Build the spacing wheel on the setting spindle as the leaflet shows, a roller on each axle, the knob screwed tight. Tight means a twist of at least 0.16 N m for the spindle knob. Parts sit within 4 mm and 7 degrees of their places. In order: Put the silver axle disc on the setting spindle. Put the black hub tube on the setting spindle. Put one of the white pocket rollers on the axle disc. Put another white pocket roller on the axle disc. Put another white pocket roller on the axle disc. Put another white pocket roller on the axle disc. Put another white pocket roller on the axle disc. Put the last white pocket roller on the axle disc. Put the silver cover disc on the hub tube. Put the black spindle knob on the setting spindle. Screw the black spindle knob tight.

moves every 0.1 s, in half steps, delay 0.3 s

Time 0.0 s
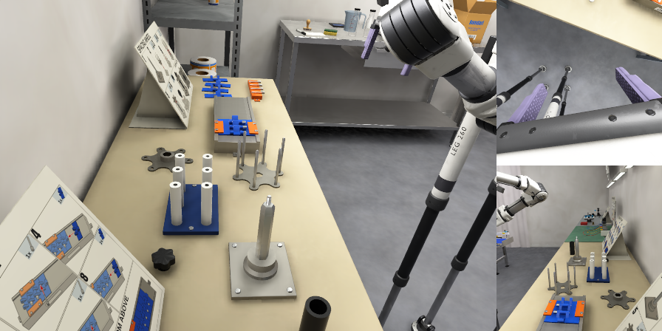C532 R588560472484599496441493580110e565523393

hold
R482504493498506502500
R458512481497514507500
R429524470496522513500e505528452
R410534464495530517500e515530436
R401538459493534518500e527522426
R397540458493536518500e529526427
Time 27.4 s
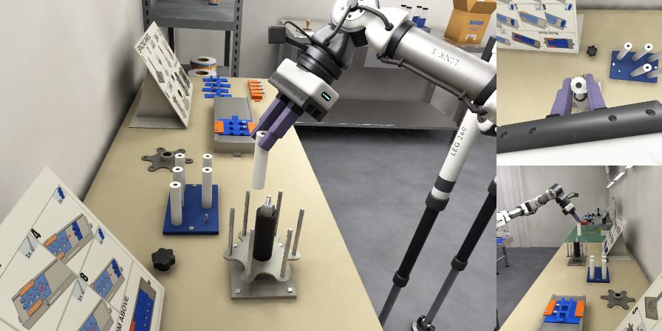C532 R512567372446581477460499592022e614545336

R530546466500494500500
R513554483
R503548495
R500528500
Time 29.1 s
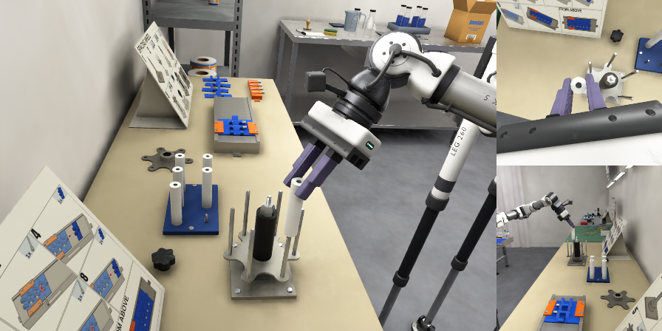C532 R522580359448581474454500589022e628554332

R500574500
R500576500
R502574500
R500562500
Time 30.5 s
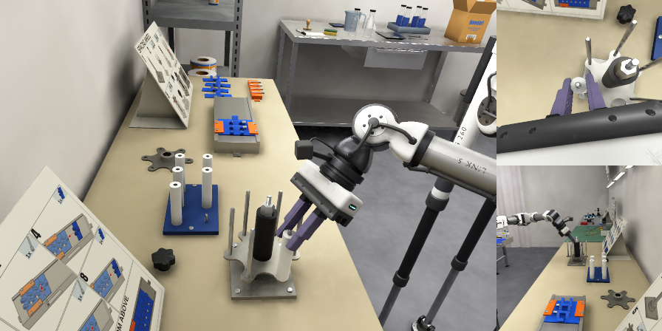C532 R522606360447581473454499589024e631568331

hold
R500484500
R500458500
R491430506
R477412519500504500500
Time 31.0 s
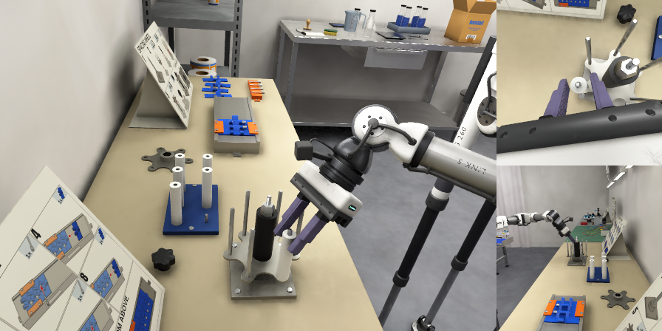C532 R522606360447581474454499589035e630567331

R456420535500506498500
R432448551500508500500
R416480564500510500503
R411502569500512500500
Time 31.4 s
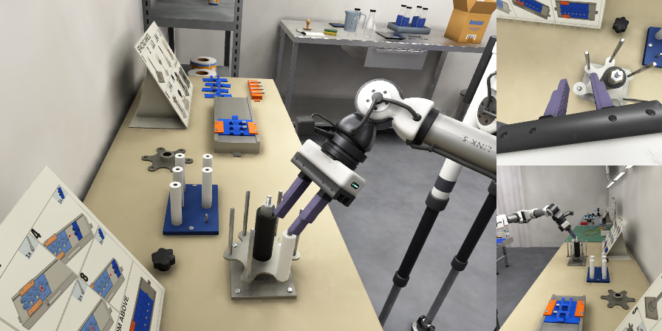C532 R519592362447581474456499590035e624559332

R411512569500512500500
R411516569500512502500
R411518569500512502500
R411518569498512502500
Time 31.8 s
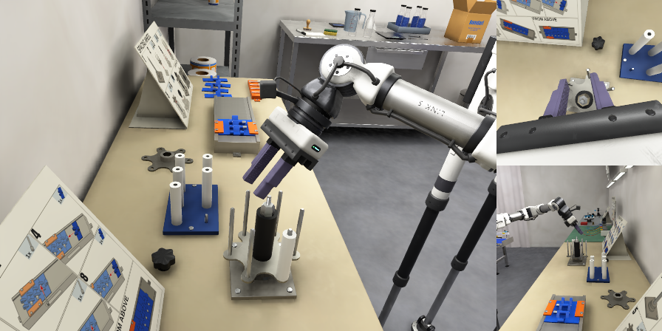C532 R503588374446581478462500593038e605556338

R413518567498512502500
R413518567500512502500
R420528562500512500500
R431544554500510500500
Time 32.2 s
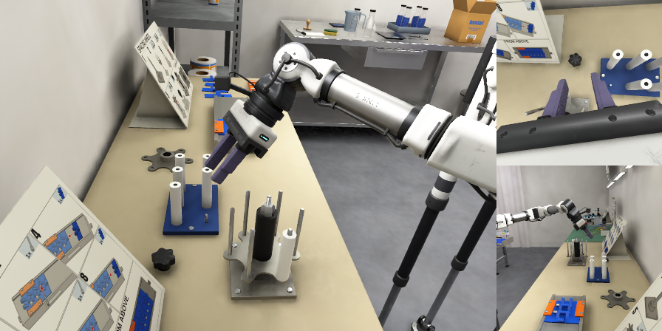C532 R485592388444581482470500595038e587557348

R452556537500506502500
R475558519500504502500
R491544506
hold
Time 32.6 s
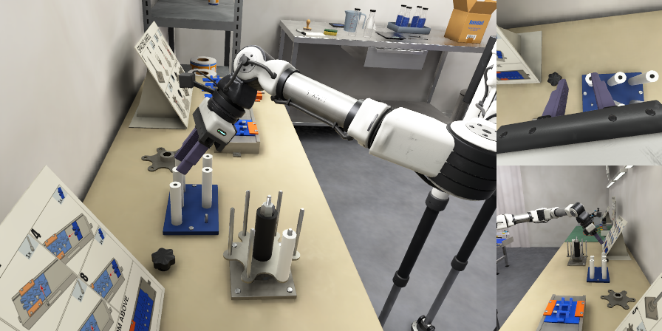C532 R470599400443581487477500597038e576561358

hold
hold
hold
R500520500
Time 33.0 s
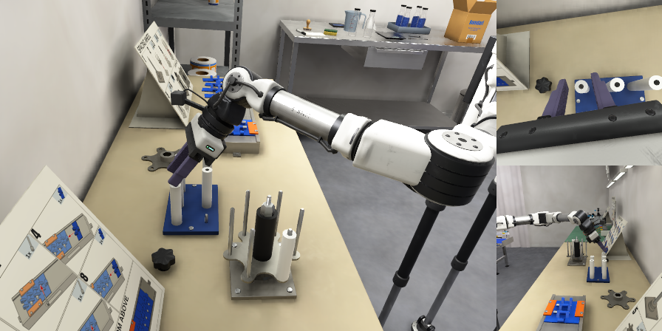C532 R468606402443581487478500598038e575564358

R500538500
R500546498
R500538498
R500522500
hold
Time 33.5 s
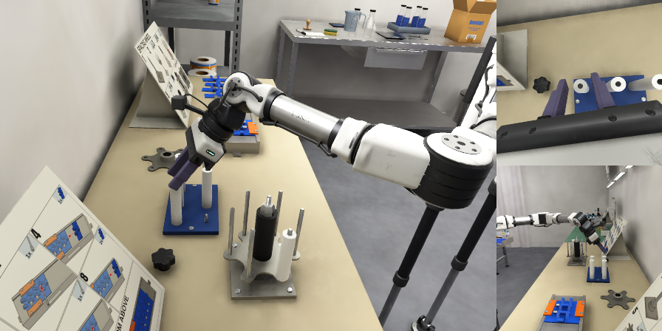C532 R468611402443581487478500598038e575567358

hold
R502500500500500500462
hold
R500500498
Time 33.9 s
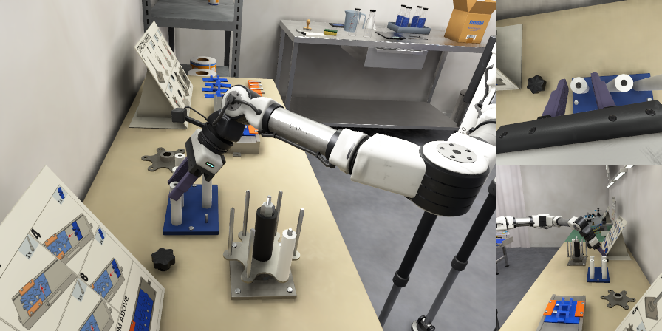C532 R468614402443581487478500598038e575568358

hold
hold
hold
R500496500
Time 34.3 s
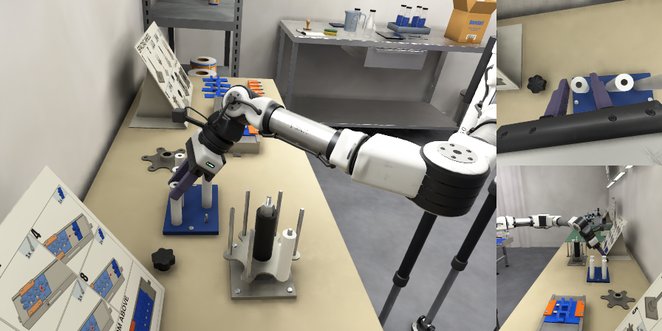C532 R468614402443581487478500598022e575568358

R500472500
R500442500
R506412499
R513396495
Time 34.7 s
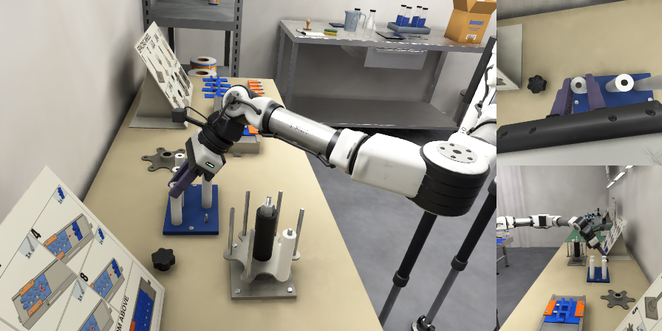C532 R468613402443581487478500598022e575567358

R530394486500498500500
R547404479500496500500
R568424469500494500500
R583440462500492498500
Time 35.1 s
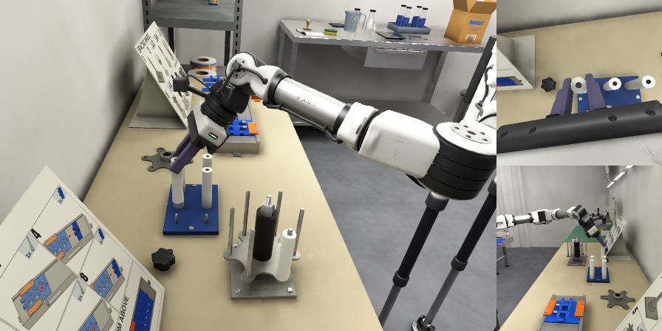C532 R471594400442581487478500597022e577558357

R594454456500492498500
R598462455500492500500
R599466453500492500500
R599466453500492498500e581494456
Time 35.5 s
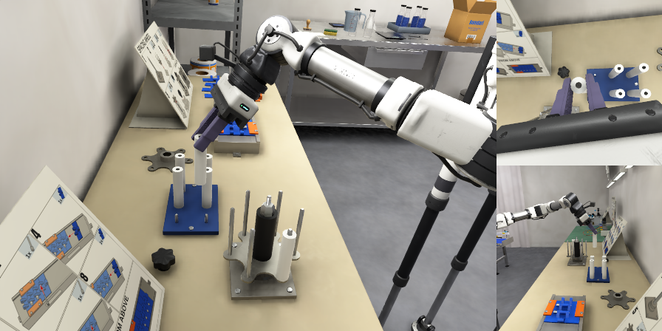C532 R489579392443581484473500596022e588551348

R598466455502492498500
R598468455502490498500
R597468454500490500500
R596474456500492500500
